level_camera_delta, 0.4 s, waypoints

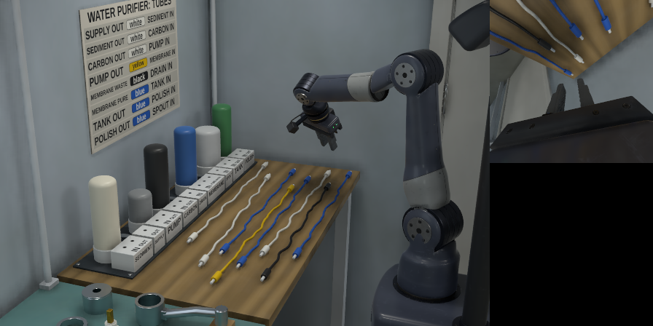R 243 596 1826, 32 84 45, -67 -14 73, 26. Base. Camera 1526, 0 34 94, 100 0 0

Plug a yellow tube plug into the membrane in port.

R382552406511452475500 B500500500
